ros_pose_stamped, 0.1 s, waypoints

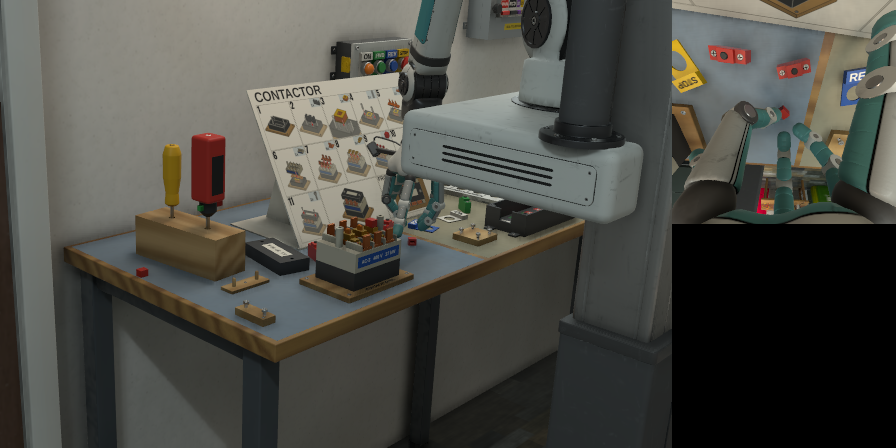R 461 -215 46, 0 0 -100, -75 -67 0, 22, tips 0 -19 146, 113 -37 129, 12 16 147, -11 15 147, -110 -36 132. Base. Camera -519 1077 548, 64 -71 -30, -73 -68 4
pose: {position: {x: 0.4606, y: -0.2149, z: 0.0462}, orientation: {x: -0.913, y: 0.408, z: 0.001, w: 0.001}}
gripper: {position: 0.0219}
thumb: {thumb_x: 0.0000, thumb_y: -0.0188, thumb_z: 0.1464}
index: {index_x: 0.1126, index_y: -0.0365, index_z: 0.1291}
middle: {middle_x: 0.0116, middle_y: 0.0156, middle_z: 0.1468}
ring: {ring_x: -0.0109, ring_y: 0.0151, ring_z: 0.1470}
little: {little_x: -0.1096, little_y: -0.0357, little_z: 0.1321}
base: {forward: 0.0000, left: 0.0000, turn_left: 0.000}

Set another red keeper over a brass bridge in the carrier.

pose: {position: {x: 0.4599, y: -0.2147, z: 0.0294}, orientation: {x: -0.915, y: 0.404, z: 0.000, w: 0.002}}
gripper: {position: 0.0207}
thumb: {thumb_x: 0.0000, thumb_y: -0.0184, thumb_z: 0.1466}
index: {index_x: 0.1123, index_y: -0.0370, index_z: 0.1287}
middle: {middle_x: 0.0114, middle_y: 0.0152, middle_z: 0.1468}
ring: {ring_x: -0.0110, ring_y: 0.0149, ring_z: 0.1471}
little: {little_x: -0.1134, little_y: -0.0368, little_z: 0.1283}
base: {forward: -0.0003, left: 0.0006, turn_left: 0.000}
